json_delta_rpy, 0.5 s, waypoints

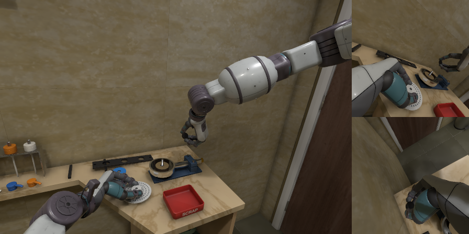R 690 -341 117, 82 6 -58, -50 -43 -75, 19, tips 22 39 153, 33 77 154, 9 78 154. L 580 -40 23, -13 -86 -49, -98 18 -5, 15, tips 26 -33 153, 23 -82 155, 9 -55 80. Base. Camera 98 157 476, 76 -56 -33, -57 -82 6

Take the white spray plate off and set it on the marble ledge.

{"right": {"position": {"x": 0.6, "y": 0.0, "z": -0.5}, "grip": 0.03, "thumb": {"thumb_x": 1.6, "thumb_y": 13.8, "thumb_z": -4.0}, "index": {"index_x": -1.1, "index_y": -5.5, "index_z": -1.5}, "middle": {"middle_x": -0.2, "middle_y": -8.0, "middle_z": -3.0}}, "left": {"position": {"x": -0.5, "y": 0.6, "z": -1.3}, "rotation": {"roll": 0.4, "pitch": 0.3, "yaw": 0.0}, "thumb": {"thumb_x": 0.0, "thumb_y": 0.8, "thumb_z": 0.2}, "index": {"index_x": 0.0, "index_y": -1.0, "index_z": 0.1}, "middle": {"middle_x": 0.0, "middle_y": 0.0, "middle_z": -0.3}}, "base": {"forward": -0.1, "left": 0.0, "turn_left": 0.0}}
